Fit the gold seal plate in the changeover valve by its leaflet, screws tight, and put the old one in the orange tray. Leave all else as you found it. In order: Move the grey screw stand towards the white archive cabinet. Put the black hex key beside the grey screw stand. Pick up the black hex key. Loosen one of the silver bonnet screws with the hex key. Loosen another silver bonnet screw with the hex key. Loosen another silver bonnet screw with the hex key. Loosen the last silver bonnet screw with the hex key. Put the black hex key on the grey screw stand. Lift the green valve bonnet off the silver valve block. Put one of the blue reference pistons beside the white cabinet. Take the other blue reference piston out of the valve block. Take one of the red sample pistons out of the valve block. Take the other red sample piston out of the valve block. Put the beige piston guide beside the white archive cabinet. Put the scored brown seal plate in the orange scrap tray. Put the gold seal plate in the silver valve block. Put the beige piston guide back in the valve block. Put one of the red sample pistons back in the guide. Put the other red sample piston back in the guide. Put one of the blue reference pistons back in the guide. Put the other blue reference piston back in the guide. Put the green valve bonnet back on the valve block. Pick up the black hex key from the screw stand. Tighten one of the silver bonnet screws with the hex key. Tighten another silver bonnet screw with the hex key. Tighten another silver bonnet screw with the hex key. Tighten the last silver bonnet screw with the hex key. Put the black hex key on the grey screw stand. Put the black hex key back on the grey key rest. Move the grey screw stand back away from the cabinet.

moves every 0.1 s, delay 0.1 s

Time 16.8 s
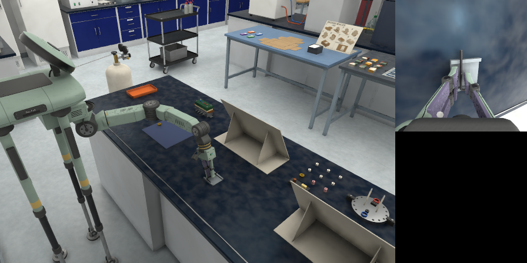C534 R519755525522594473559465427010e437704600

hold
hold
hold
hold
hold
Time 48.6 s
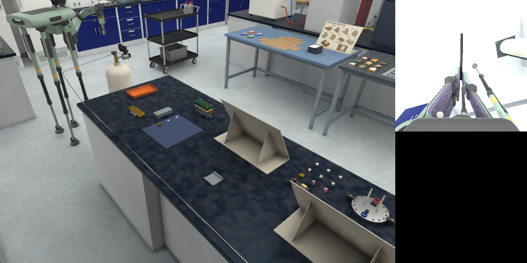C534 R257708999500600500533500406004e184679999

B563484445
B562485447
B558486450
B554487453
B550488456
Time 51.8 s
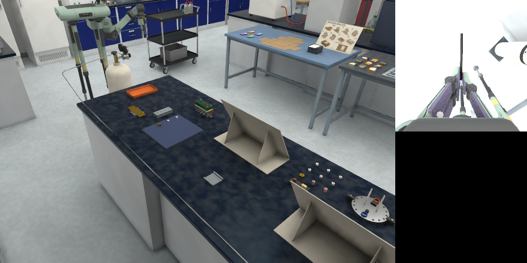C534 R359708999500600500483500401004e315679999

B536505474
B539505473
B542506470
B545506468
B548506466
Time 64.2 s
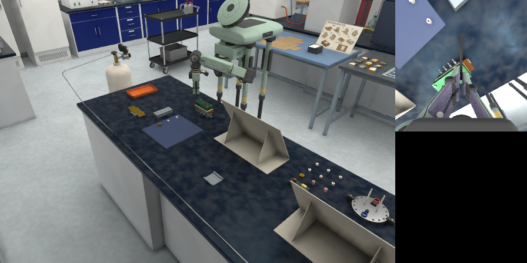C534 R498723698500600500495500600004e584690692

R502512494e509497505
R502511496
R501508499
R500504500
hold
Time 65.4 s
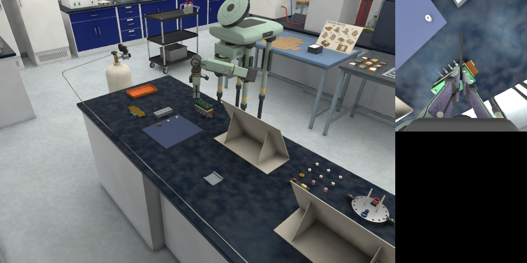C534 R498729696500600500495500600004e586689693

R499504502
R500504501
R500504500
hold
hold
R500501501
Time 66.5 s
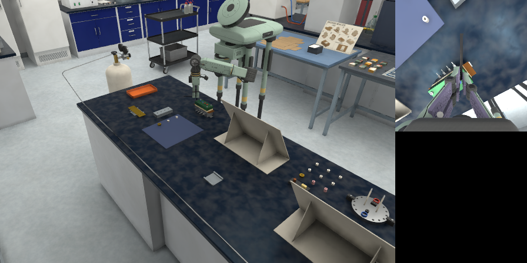C534 R497729698500600500495500600004e585689693

R500503499500488499500
R500503498500476500500
R501503498500470500500
R501503498500468500500e505486507
R501503498500469500500
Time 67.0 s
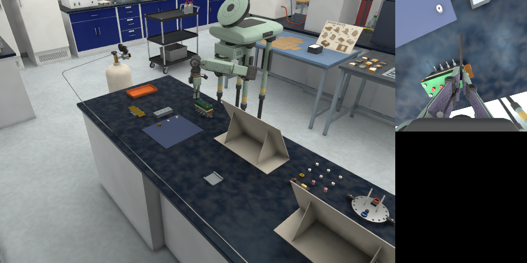C534 R498730697500600500461500592004e586686694

R501503498500469500500
R501503499500469500500
R501501499500468500500
R502500499500468500500
R502500499500471500500e502499501
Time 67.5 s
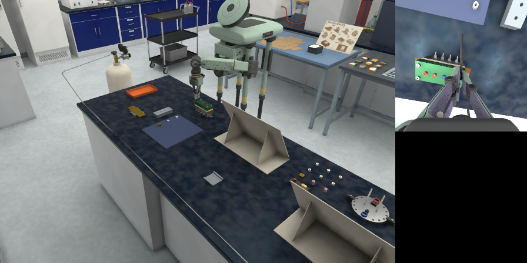C534 R498730696500600500418500557004e588679697

R501500500500482500500
R500500500500493500500
Re500503499
hold
hold
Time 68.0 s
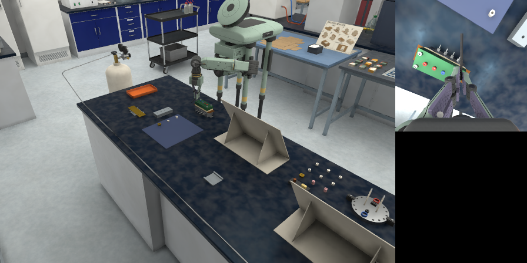C534 R499730696500600500407500537004e589679698

R501500500500486500500
R502500500500471500500e503492505
R503500500500457500500e503497503
R503500500500449500500e503503500
R503500501500444500500e504499502
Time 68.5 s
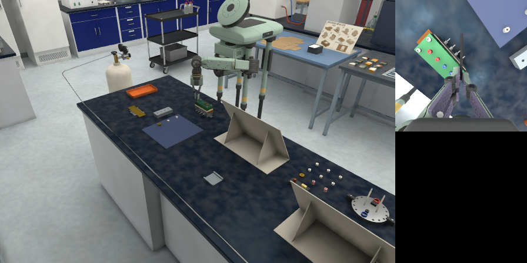C534 R500730696500600500400500491004e589678699

R503500502500443500500e504501501
R503500503500442500500e504498503
R502500503501442500500e504500502
R501500504501443500500e502500501
R500500504500443500500e502499501
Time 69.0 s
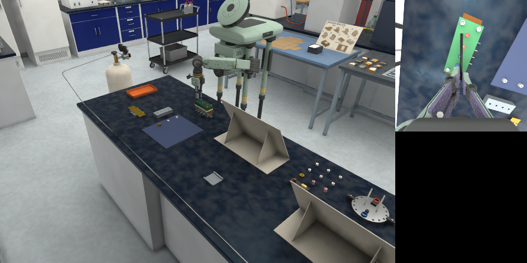C534 R501730697500600500457500410004e591678700

R499500504500442500500e501502499
R499500504500443500500e500501499
R498500504500443500500e499500499
R497500503500444501500e498505497
R497500502500443501500e498501499
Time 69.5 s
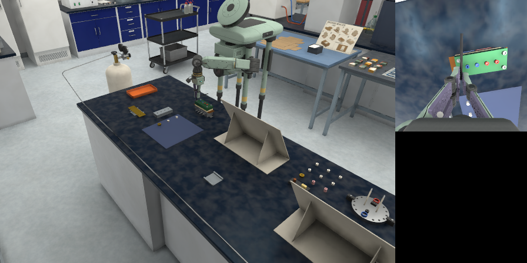C534 R501730699501600500558499419004e591677700

R496500502500443501500e496499499
R496500501500443500500e496502497
R496500500500442500500e496498499
R496500499500442501500e497500499
R496500499500443501500e497503497
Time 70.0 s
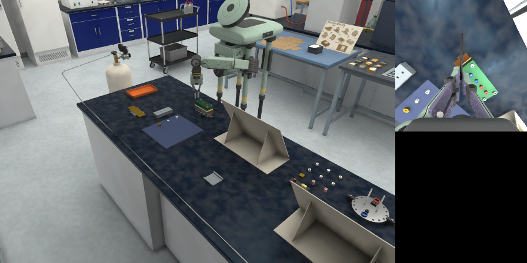C534 R499730700501600500600499510004e589677699

R496500498500443500500e497498499
R497500497500445500500e498487505
R498500498500456500500e499489505
R499499498499470500500e499503498
R499497499
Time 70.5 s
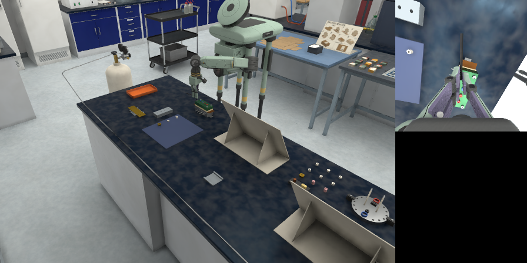C534 R498730699500600500553500585004e588674700

R500494500500502500500
R501495501500526501500
R502498502500547500500
R503501503500557500500e499522491
R503500502500557500500
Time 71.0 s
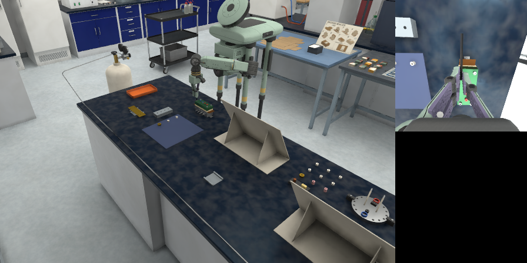C534 R498729699500600500581500558004e588681697

R504500501500558500500e501510497
R504500500500558500500e503504500
R504500500500558500500e503501501
R503500499500558500500e504497503
R503500498500559500500e502499502
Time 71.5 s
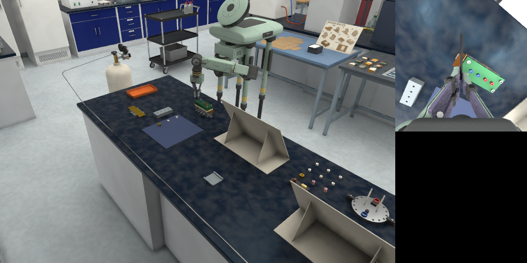C534 R500729700500600500591500457004e588686695

R503500497500558500500e503501501
R502500497500558500500e502497502
R501500497500558500500e500500500
R501500496500559500500e501499501
R500500496500558501500e501502500
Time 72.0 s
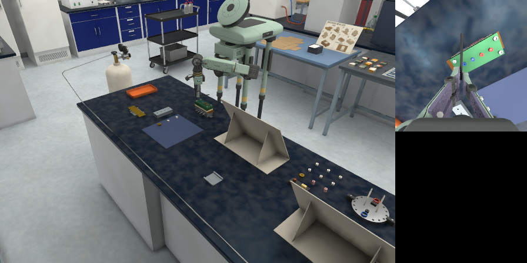C534 R501729698500600500506500400004e589686696

R499500496500558500500e499501499
R498500497500559500500e498499499
R497500497500558500500e497501498
R497500498500559500500e498499499
R497500499500559500500e497501498
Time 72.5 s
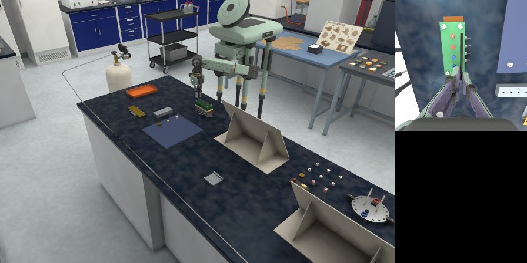C534 R500729696500600500416500446004e589686695

R496500499500559500500e496497499
R496500500500558500500e496503497
R496500501500558500500e497500498
R497500502500558501500e498498500
R497499502500555500500e497498499
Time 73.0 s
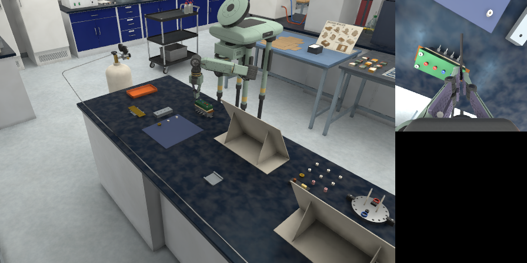C534 R498729696500600500412500548004e587686694

R498500502500545500500
R499501501500531500500e497508496
R500504500500516500500
R500505500
R500504500
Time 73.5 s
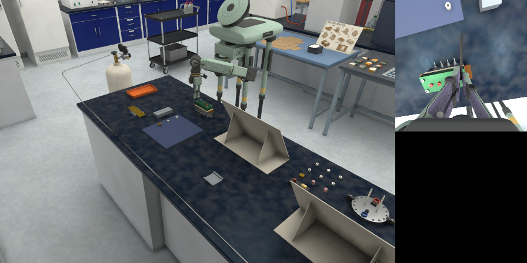C534 R498730697500600500454500589004e586688693

R500502500
hold
hold
R500500499500487500500
R501500499500471500500
R502500498500455500500
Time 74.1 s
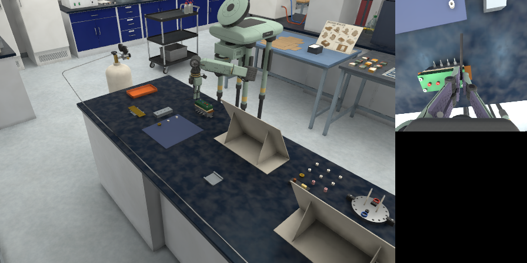C534 R498730697500600500444500583004e586688693

R503500498500445500500e508474514
R504500499500442500500
R504500499500439500500e506487509
R504499500500439500500e504498503
R504499501500439500500e503499502
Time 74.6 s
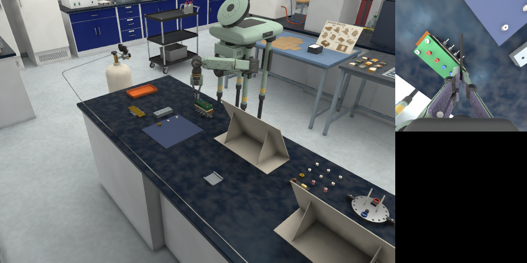C534 R500730696500600500400500495004e590678699

R503499502500439500500e503499502
R503499503500439500500e503495504
R502500504500439500500e502498502
R501500504500440500500e501501500
R500500504501439500500e500497502
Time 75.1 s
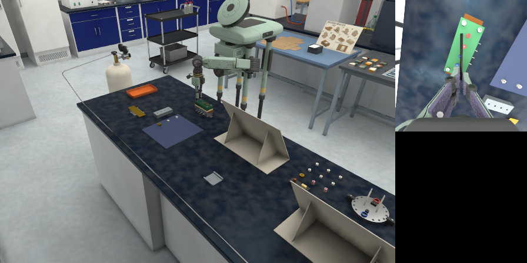C534 R501730697500600499461499408004e591677700

R499500504501439500500e500498501
R498500504500438500500e499500499
R497500504500438501500e499499500
R497500503500438501500e499501499
R496500502500439501500e498503497
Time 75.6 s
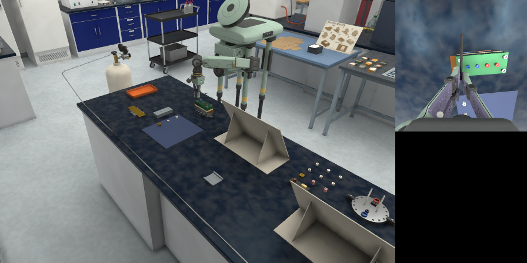C534 R501730699500600500566500425004e591676701

R496499501500439500500e496505495
R495499500500440500500e496502497
R495500499500438500500e496502497
R496500499499440501500e496505496
R496500498499439500500e498499499
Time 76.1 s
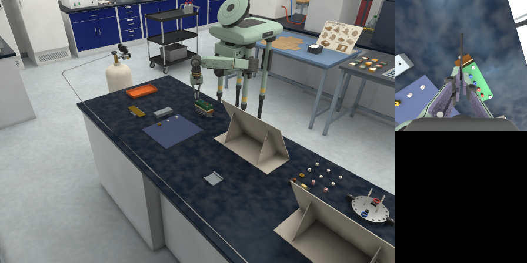C534 R499730700501600501596499527004e589677699

R497500497500442500500e499494502
R498500497500453500500e499498500
R499499498499470500500
R499497499499487500500
R500494500500502500500
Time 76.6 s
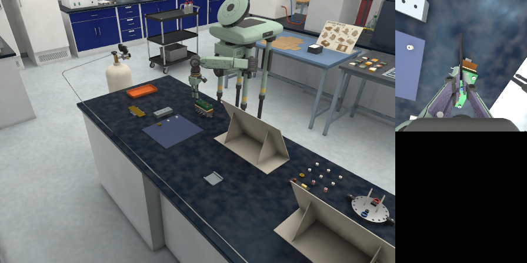C534 R498730699500600500548499588004e588676699

R501495501500525501500e500514494
R502499502500546501500e500522491
R503501502500557500500
R503500502499558499500
R504500502500558500500e500509497
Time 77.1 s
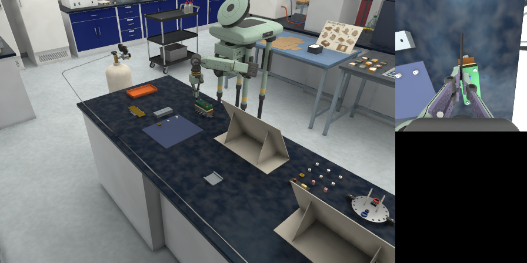C534 R498728699500600500592500540004e588682696

R504500501500559500500e503501501
R504500499500559500500e504499502
R503500499500557500500e503499502
R503500498500558500500e503502501
R503500497500557500500e503501501
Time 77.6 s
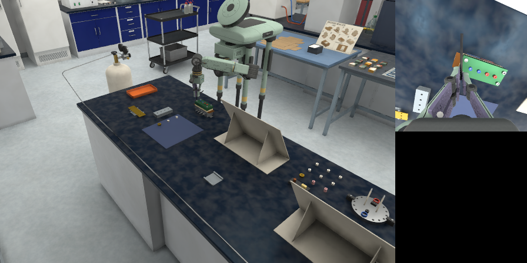C534 R500728699500600500579500439004e589685695

R502500497500558500500e503498502
R502500497500558500500e502500501
R501500496500559500500e501500501
R500500496500559500500e498504498
R499500496500559500500e500499500
